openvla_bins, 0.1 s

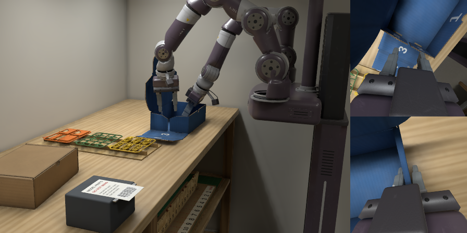R 52 -13 1857, -43 77 48, 39 -32 86, 20. L -28 -35 1593, 6 90 42, 100 -5 -2, 47. Base. Camera 447, 2 -97 -23

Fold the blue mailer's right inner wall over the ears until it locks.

131 126 136 128 128 128 49 126 130 123 126 103 117 92 128 128 128
